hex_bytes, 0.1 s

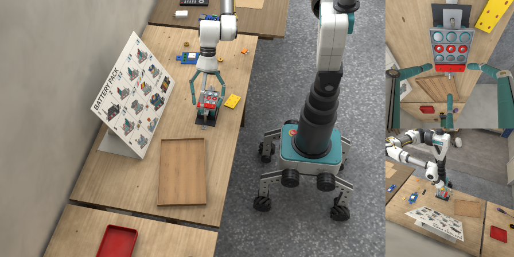R -28 1282 1104, -9 87 -48, 76 -25 -60, 95, tips 0 -54 199, 47 27 200, -47 27 200. Base. Camera 2176, -5 79 61, 100 6 0

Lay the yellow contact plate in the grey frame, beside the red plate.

7C4823784800800800753800800800800800800800800800800800800
